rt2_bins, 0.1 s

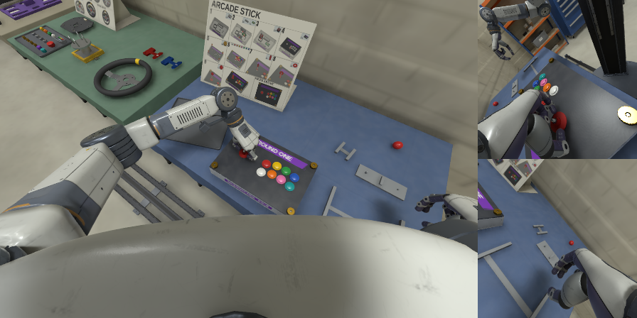R 173 -508 162, 0 0 -100, 96 -28 0, 24, tips 15 27 124, 23 66 125, 6 67 125, -9 40 66, -22 40 59. L 443 -41 71, 1 -2 -100, 72 69 0, 19, tips 17 -22 107, 17 -69 108, 7 -44 64, -10 -42 58, -21 -41 52. Base. Head -3 62. Camera 114 -3 647, 47 -2 -88, -5 -100 0

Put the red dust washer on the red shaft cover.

0 128 128 128 128 128 128 190 128 128 128 128 128 128 128 128 128 128 128 128 128 128 128 128 128 126 131 129 128 244 128 128 128 128 128 128 128 128 128 128 128 128 128 128 128 128 128 128 128 128
